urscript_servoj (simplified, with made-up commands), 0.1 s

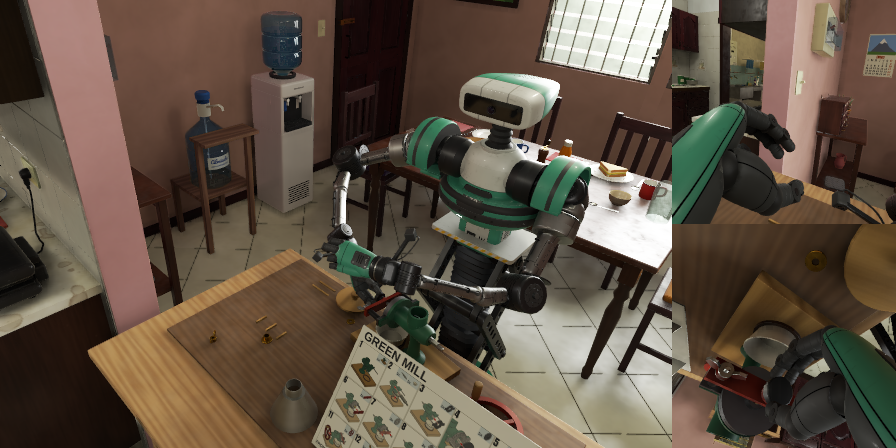R joints 36 65 -62 110 116 -40 113, 399 -83 139, 17 98 5, -7 6 -100, 23, tips 15 27 124, 25 64 125, 7 66 125, -10 42 56, -22 41 51. L joints 48 8 -35 77 97 -53 -15, 516 -137 323, -28 -81 -52, -65 56 -52, 30, tips 15 -24 125, 23 -69 126, 6 -70 126, -10 -40 66, -21 -39 60. Torso joints 348. Base. Camera 1264 553 1026, -62 -58 -52, -70 71 4
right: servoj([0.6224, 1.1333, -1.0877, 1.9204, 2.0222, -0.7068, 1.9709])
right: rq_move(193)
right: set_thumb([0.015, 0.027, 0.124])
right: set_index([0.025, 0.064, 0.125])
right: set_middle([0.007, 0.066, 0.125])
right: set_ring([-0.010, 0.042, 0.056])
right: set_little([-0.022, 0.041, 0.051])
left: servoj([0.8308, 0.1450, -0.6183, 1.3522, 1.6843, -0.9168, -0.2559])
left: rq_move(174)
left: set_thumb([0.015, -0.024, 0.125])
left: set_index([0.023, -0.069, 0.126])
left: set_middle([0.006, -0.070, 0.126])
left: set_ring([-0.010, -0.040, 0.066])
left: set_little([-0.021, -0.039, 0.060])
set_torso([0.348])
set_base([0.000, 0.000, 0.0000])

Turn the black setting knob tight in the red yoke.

right: servoj([0.6954, 1.0288, -1.0925, 1.7420, 2.2051, -1.0187, 2.1420])
right: rq_move(232)
right: set_thumb([0.018, 0.056, 0.112])
right: set_index([0.022, 0.051, 0.121])
right: set_middle([0.006, 0.054, 0.120])
right: set_ring([-0.010, 0.042, 0.057])
right: set_little([-0.021, 0.042, 0.051])
left: servoj([0.8311, 0.1454, -0.6186, 1.3536, 1.6839, -0.9167, -0.2545])
left: rq_move(175)
set_base([0.000, 0.000, -0.0003])
